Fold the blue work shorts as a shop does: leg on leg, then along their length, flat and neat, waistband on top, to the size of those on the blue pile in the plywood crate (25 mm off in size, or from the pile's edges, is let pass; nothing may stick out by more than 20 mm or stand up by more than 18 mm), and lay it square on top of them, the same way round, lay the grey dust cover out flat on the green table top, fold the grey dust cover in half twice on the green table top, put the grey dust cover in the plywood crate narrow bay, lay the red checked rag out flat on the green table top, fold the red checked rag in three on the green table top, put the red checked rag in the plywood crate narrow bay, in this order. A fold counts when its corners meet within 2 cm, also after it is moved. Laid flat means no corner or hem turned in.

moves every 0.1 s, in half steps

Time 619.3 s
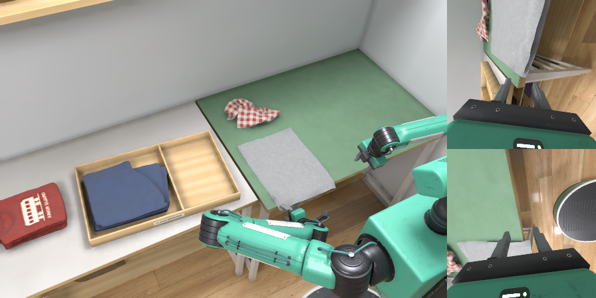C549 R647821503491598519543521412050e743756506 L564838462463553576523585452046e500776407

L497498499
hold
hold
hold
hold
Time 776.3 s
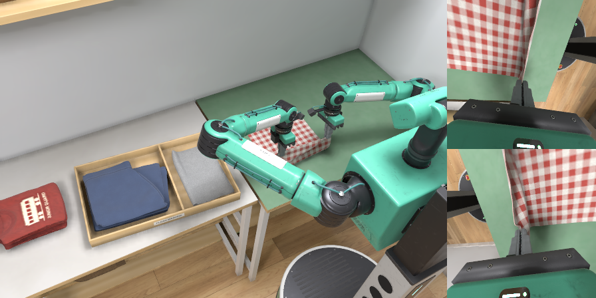C549 R619818542507599485457517589002e706772561 L566817518507599485543484411002e500734463

R482496544484500494500 L482498544484500494500
R482508544484500492500 L483508544484500492500
R483518544484500492500 L483518544484500492500
R483524542484500492500 L483524542482500492500
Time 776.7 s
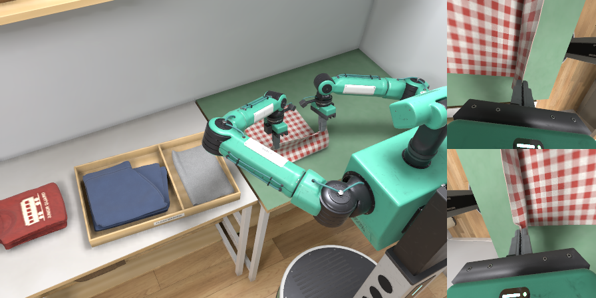C549 R615818550512596475458528587002e700772561 L562818526512596475541472413002e503738469

R484528539484500492500e459504500 L483528542482500494500
R484530539484500492500e455492501 L485530541484500494500
R484530539484500494500e453486502 L486530538484500492500
R485530537484500494500e450494499 L486530538484500492500
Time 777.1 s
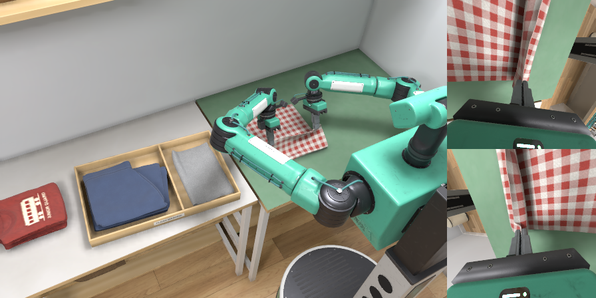C549 R611824559518591463461541582002e692771561 L558824535518591463539459418002e510745477

R485532537484500494500 L485534537484500494500
R485534537485500491500 L487536536484500494500
R486538534485500491500 L486536534486500493500
R487536531486500493500 L487536531487500495500
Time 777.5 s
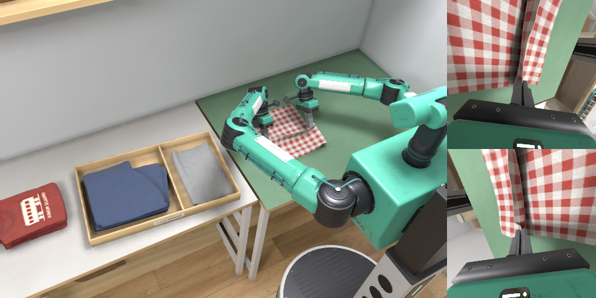C549 R608833568524584451464554576002e680773559 L554832544524584451536446424002e519755486

R491534525489500494500 L489534526490500496500
R491530521491500495500 L494532522490500496500
R494524516494500496500 L494524518492500497500
R496516510497500499500 L496516510
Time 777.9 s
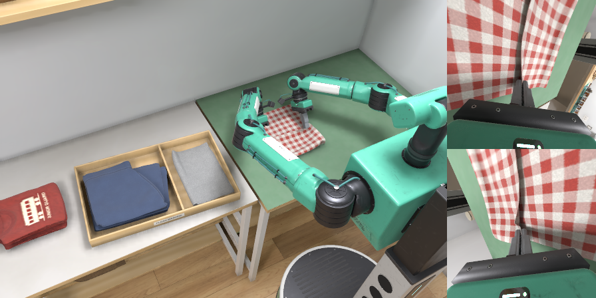C549 R605839573526580445466561572002e669776556 L552839549526580446534439428002e529763492

R499508503 L499508503
R501502497500500500500 L501502497500500500500
hold
hold
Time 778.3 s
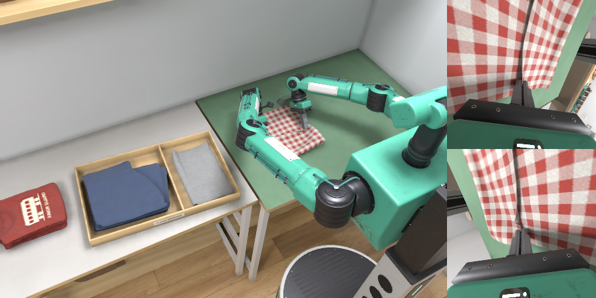C549 R605841574527579445466561571002e667776555 L552840550527579445534439429002e531764493

hold
R501496502 L500498500
R502496506 L498498501
R502498504 L498498501
hold
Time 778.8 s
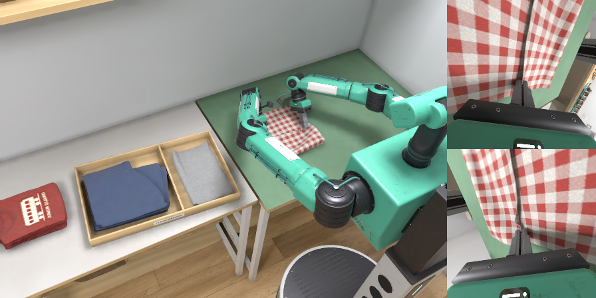C549 R605841575527579445466561571002e667776555 L551841551527579445534439429002e532764493

R501498497
hold
R501498497500500500511 L501496497500500500511
Le513500510
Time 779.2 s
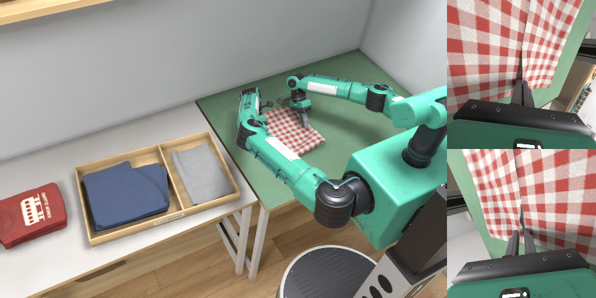C549 R605841575527579445466561571013e666776555 L552840551527579445534439429010e532764494

R501496497
R502498499
hold
R502498499 L499498498
R500496500 L498498501
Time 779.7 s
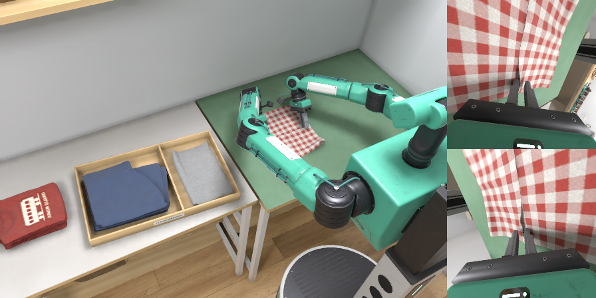C549 R605841575527579445466561571013e666776555 L552840551527579444534438429012e532763494

R500494500 L498496501
R499492503 L499494503
R496492510 L494492511
R491492519503500501505 L491490519503500503506
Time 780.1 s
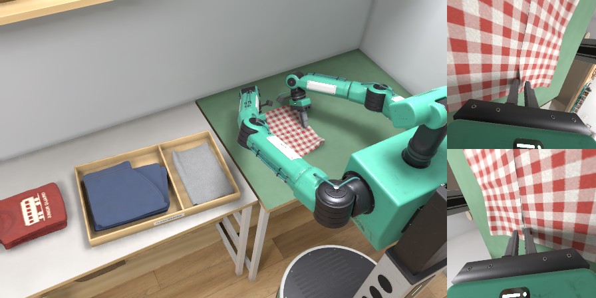C549 R605840576527579445466561571013e664775555 L551840552527579445534439429013e534764495

R488488522509500505500 L488486524509500505500
R488480524516500506506 L487480527516500506506
R491468521522500511500 L489470522522500511500
R494462516524500512504e538470519 L493462514524500512504
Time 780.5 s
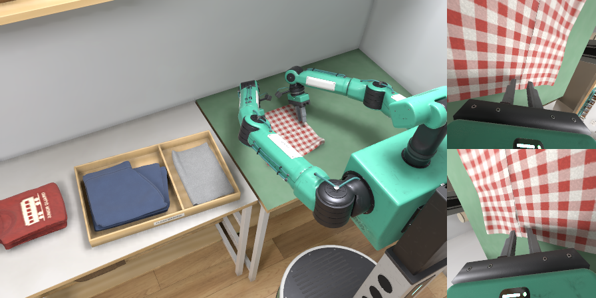C549 R601836582523585453463553577024e665772556 L548836558522585453537448423024e533760495

R498458510524500512500e543468521 L495458509526500511500
R496458506522500511500 L498458505524500510500e465450482
R497464503516500508500 L499464503516500508500e476464484
R499472503511500506500 L501472502510500504500e487480490
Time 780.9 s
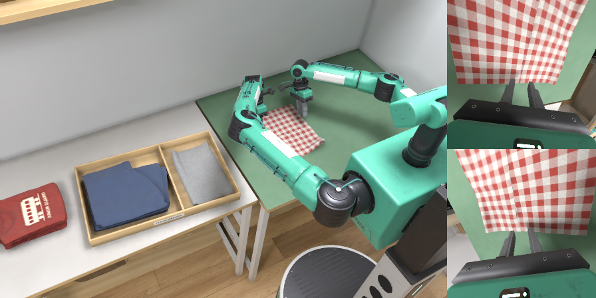C549 R601828584516593467460537584028e674765560 L547828560516593467540463416028e524749490

R502486499506500504500 L500486500505500502500e497496499
R502492499503500501503 Le505496502
hold
hold
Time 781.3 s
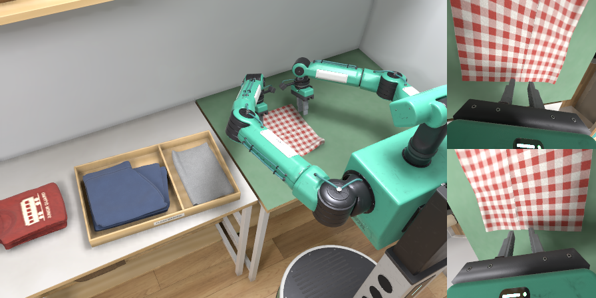C549 R601826584515594469459534585031e676764561 L547826560515594469541466415028e523747489

hold
hold
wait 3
L499496498
hold
